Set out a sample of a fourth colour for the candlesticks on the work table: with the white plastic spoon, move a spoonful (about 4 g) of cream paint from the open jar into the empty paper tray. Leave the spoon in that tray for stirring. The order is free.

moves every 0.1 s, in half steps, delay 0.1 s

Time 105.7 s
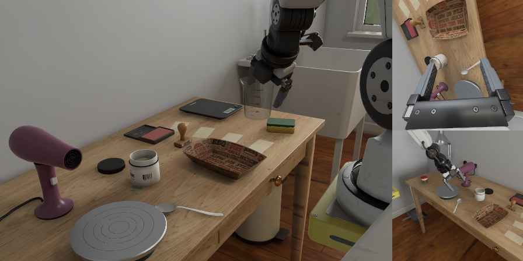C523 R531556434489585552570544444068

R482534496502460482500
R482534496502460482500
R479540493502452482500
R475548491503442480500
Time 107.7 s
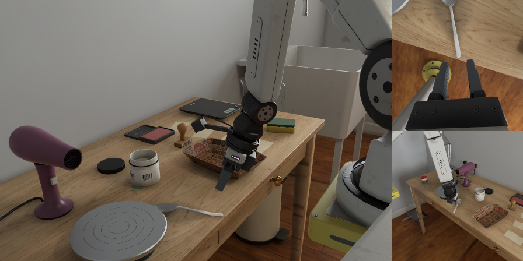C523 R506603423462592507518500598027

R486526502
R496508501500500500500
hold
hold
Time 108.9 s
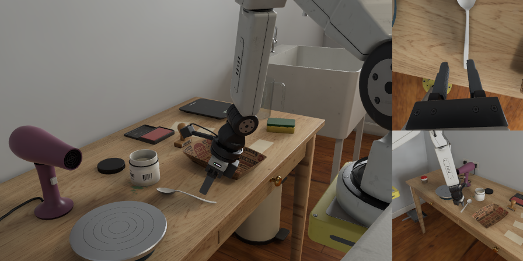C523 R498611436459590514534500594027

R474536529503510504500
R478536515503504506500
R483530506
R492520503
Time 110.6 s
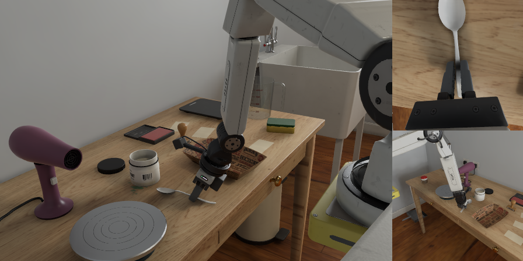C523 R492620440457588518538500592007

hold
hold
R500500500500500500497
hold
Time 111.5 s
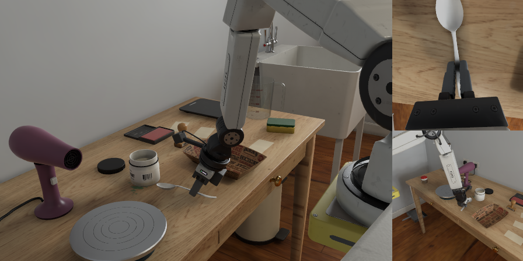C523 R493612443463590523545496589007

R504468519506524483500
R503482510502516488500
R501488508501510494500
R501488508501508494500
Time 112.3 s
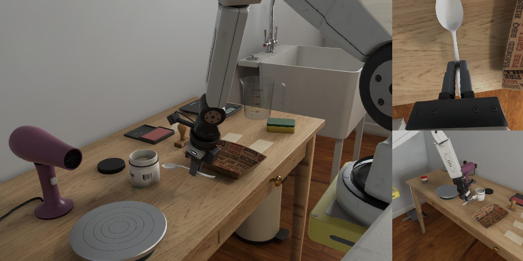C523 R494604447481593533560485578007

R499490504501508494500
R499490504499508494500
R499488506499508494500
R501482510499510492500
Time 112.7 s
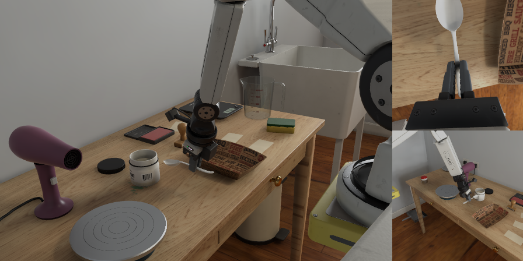C523 R494602448487593534564482574007

R496470514495516489500
R494464513491522489500
R492460515489524489500
R486452514483524490500
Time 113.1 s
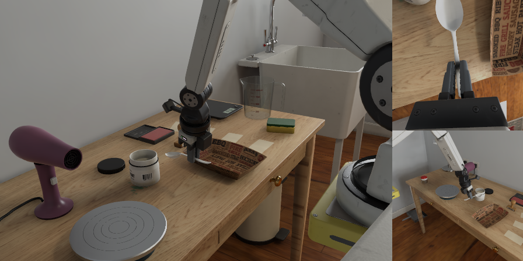C523 R493596451497595531572480567007

R476444513477522493500
R472446510472518498500
R473452508469512504500
R475460507473508506500
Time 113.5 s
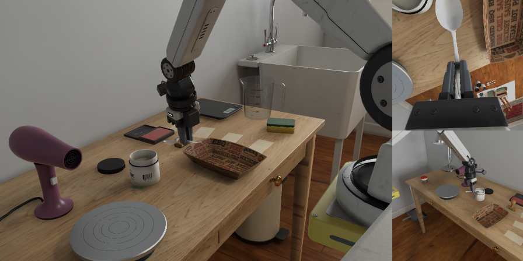C523 R488585453505599514580488559007

R479466505479504509500
R488480502487502506500
hold
hold
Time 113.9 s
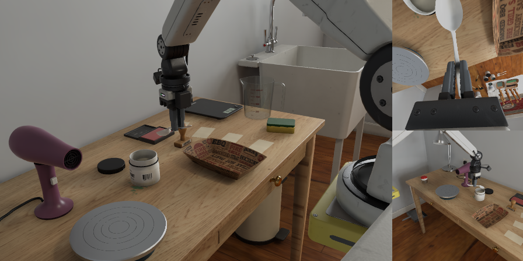C523 R484579454500600500582500557007

R500500500
hold
R496502499500496498500
R490504501503488492500
R482506502506482487500
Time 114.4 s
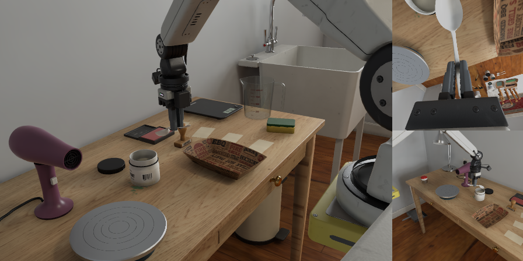C523 R483579454502600501580498561007

R475508503508478485500
R473512503509474481500
R469512504509472479500
R467514506507474479500
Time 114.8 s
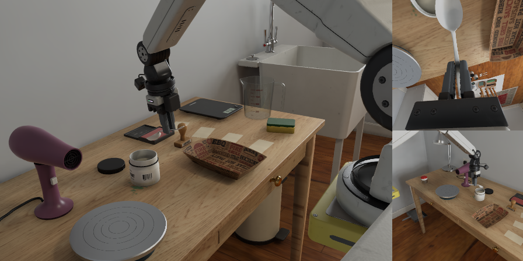C523 R478581455515599509566484573007

R471516506505476478500
R477520507502482482500
R485528504496490483500
R494536503490498485500
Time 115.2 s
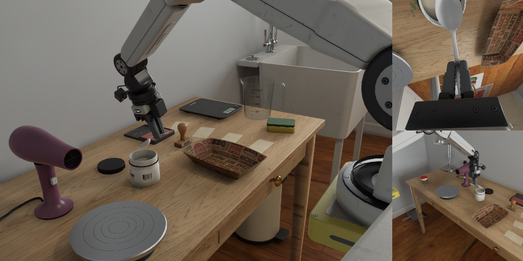C523 R473587456528595511552475582007

R496538503488500486500
R495536505491500491500
R493536507493500493500
R491534509
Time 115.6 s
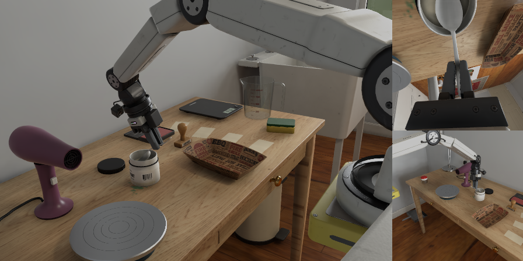C523 R471594457535594505551477583007

R491532509500500500500
R493522505504498503500
R500508502503498504500
R504498499507500509500
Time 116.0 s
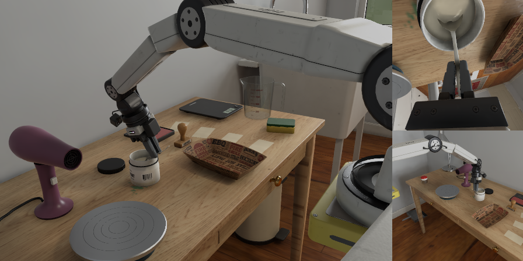C523 R470598458533594506550476583007

R509498495514500516500
R511500489521498523500
R514500488525498527500
R513502490524498529500
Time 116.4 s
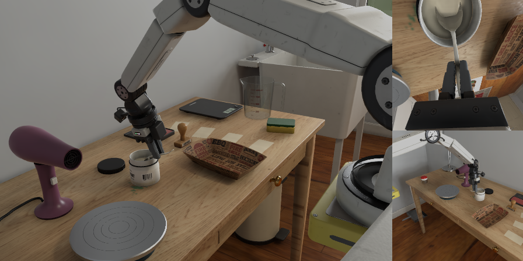C523 R473598456519596520554473580007

R513504492526498530500
R511506493524498529500
R507506495520498529500
R504504499516498528500
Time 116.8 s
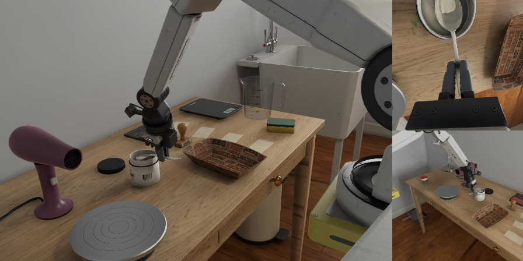C523 R475599455498593536559472576007

R502496498513500522500
R500490498508500515500
R498482500507498507500
R500480500506498503500
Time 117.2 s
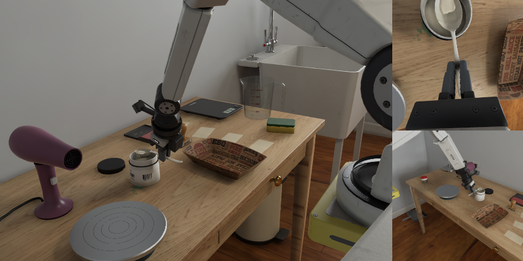C523 R475598455486589543561473574007

R500484500504500501500
hold
hold
hold
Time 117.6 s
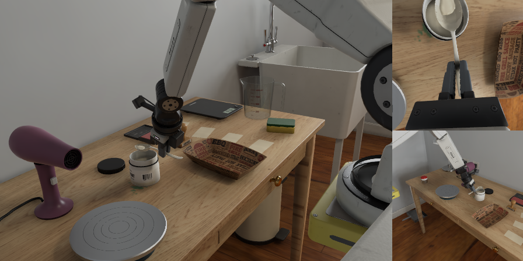C523 R475595455486588545561472574007

hold
hold
hold
hold
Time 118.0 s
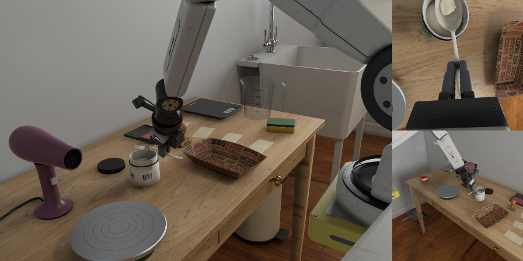C523 R475595455486588545561472574007

hold
hold
hold
hold
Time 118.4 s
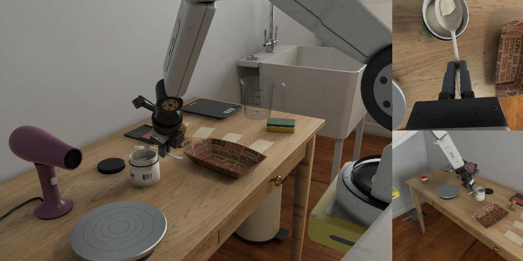C523 R475596455486588545561472574007

hold
R515496508500498500500
R532492514500494500500
R548488518500492500500
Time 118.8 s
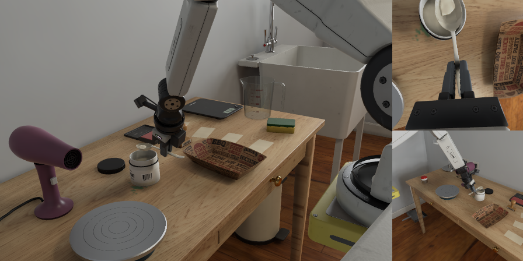C523 R478595456485588544560472575007

R558486520500492502500
R572486522502494502500
R584490523502494500500
R588496520
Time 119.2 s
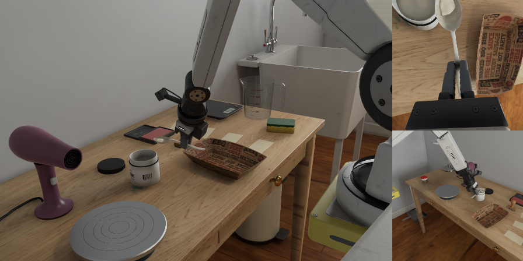C523 R493592461482588544556472578007

R591502516
R589506512500502500500
R590512506502506500500
R586516503502508500500
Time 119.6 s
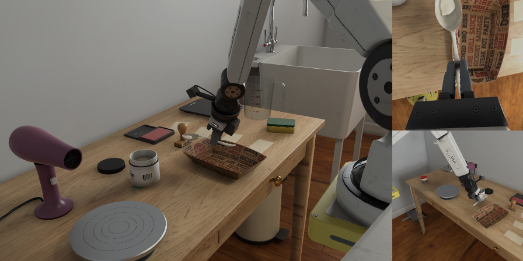C523 R515594464483588544558473577007

R585520501504510501500
R579522500502512500500
R572524502500512498500
R556522501496512497500
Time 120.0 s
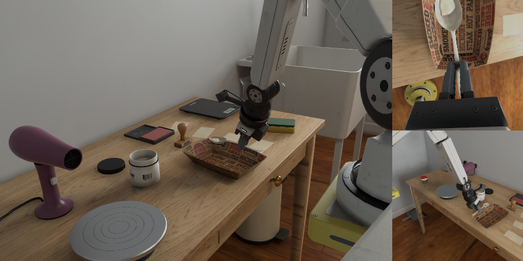C523 R529598464486588546563472572007

R538520499494512497500
R522514501489510490500
R510510501482506483500
R500506502479502477500
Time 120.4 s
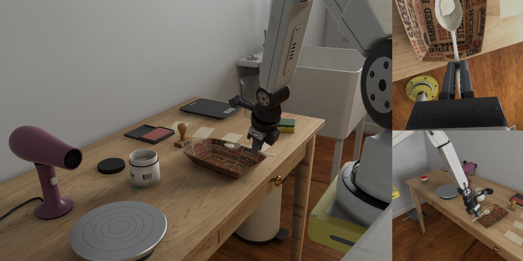C523 R534601464495592539566474570007

R496502503475502473500
R496498503476502471500
R494498503475502473500
R493496505475500473500
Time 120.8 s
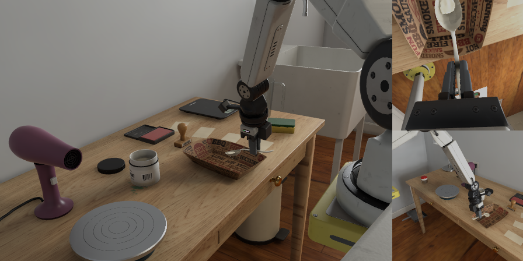C523 R534601464515596522562474574007

R491494507475500473500
R493492509475500473500
R491490509475502475500
R491490507479502479500
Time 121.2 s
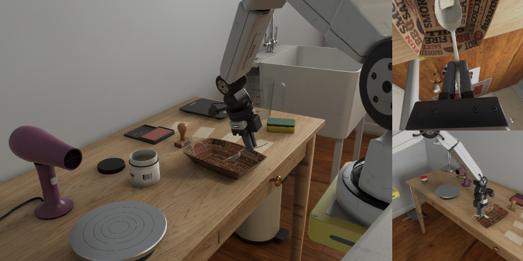C523 R532600466533594505557476579007

R493492505482502483500
R496494503487500488500
hold
hold
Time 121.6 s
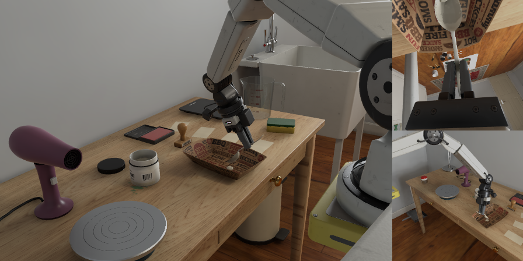C523 R530598467542591496555478581007

hold
hold
hold
hold
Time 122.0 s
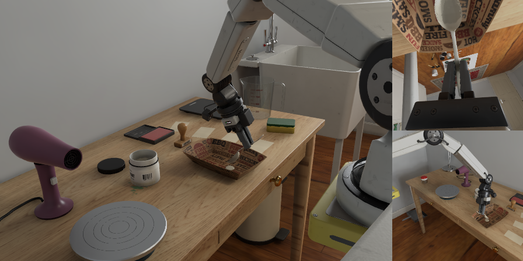C523 R531598467542591496555478581007

hold
hold
hold
hold
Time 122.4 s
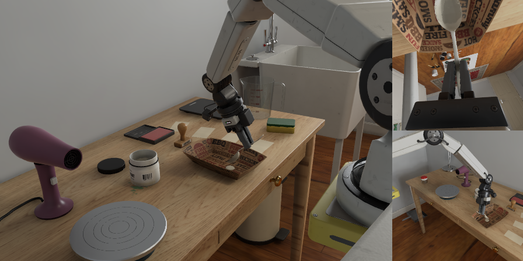C523 R531598467542591496555478581007

hold
hold
R502494498507500507500
R504488497514498514500
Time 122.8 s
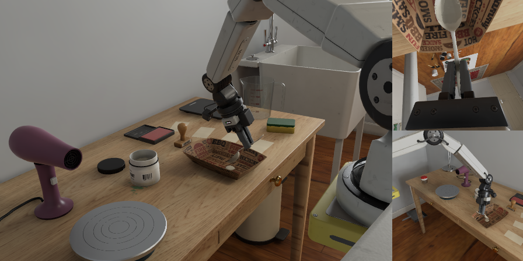C523 R531598467540592498555478580007

R509484495520498519500
R513484492523500523500
R517488492527500528500
R513490492528500532500
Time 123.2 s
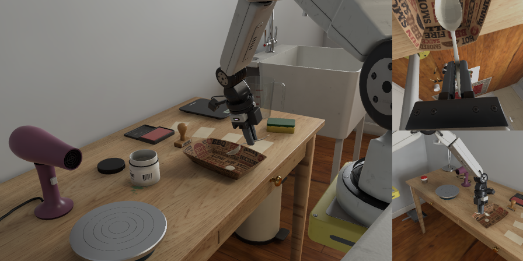C523 R533595465524596514559474577007

R495484489530498534500
R470476486530496532500
R433470485521494523500
R401468485509494511500
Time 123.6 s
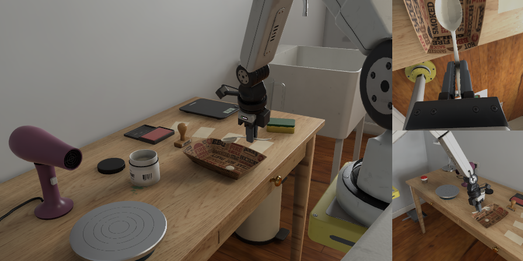C523 R524589462501594533563473573007

R387470487496494501500
R383474488491496493500
R383478488487496488500
R384482489486498484500
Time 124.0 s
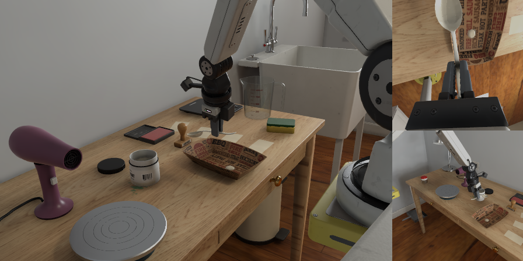C523 R503585460505596528559475576007

R393486488484498484500
R401490487486500484500
R415498489488500484500
R431504491490500485500
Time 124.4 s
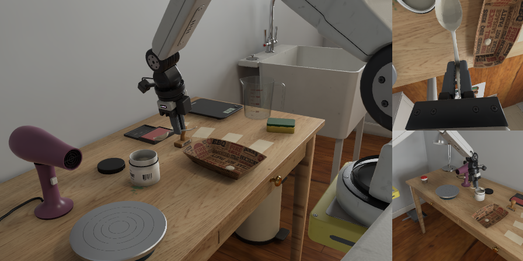C523 R481582457517597518556475579007

R448508493492500487500
R462512495493500489500
R478522497491500489500
R490530501490498487500
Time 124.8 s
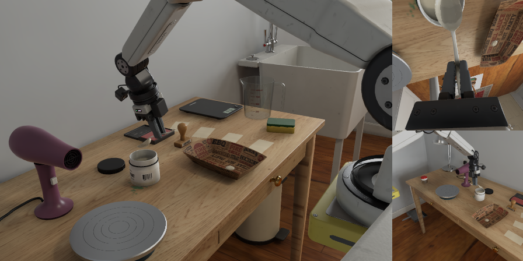C523 R473586456527596511553475581007

R496536503490498487500
R495538505489500489500
R495538507491500491500
R493536509495500493500
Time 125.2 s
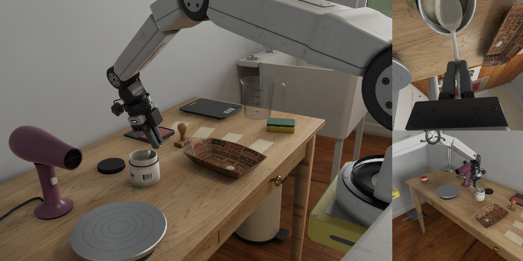C523 R472593457534594505551477583007

R491532509
R491526507502500502500
R497514504505498505500
R502502500507498507500
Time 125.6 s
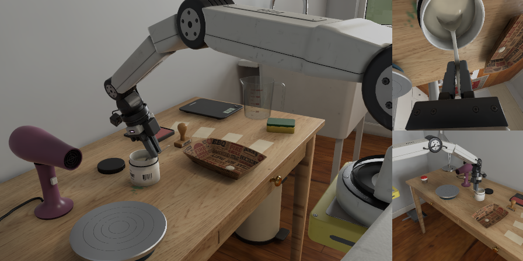C523 R470598458534594506551476583007

R507496495512498514500
R511498491517500520500
R513500490523500527500
R513502490524498529500
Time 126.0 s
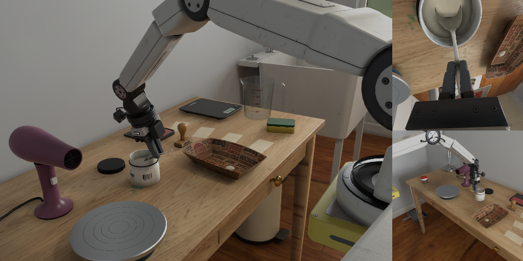C523 R472598457521596518554474580007

R513504490524498529500
R511506491527498528500
R509506495522498529500
R504506497518498529500
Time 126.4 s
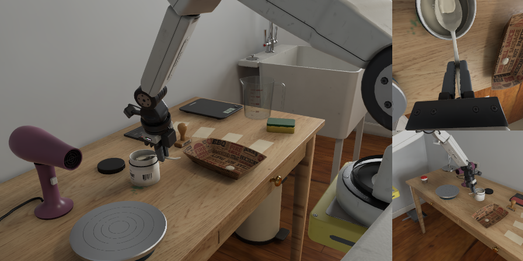C523 R475599455500594535558472576007

R502500500515498524500
R500492498510498519500
R500482500507500511500
R500478500508500503500
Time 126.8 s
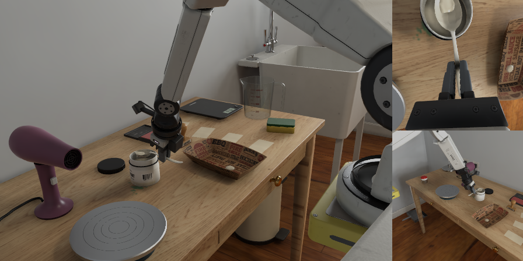C523 R475597455486589543562473574007

R500484500
R500492500
hold
hold
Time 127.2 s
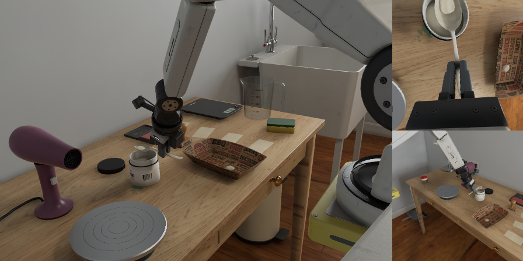C523 R475596455486588545561472574007

hold
hold
hold
hold
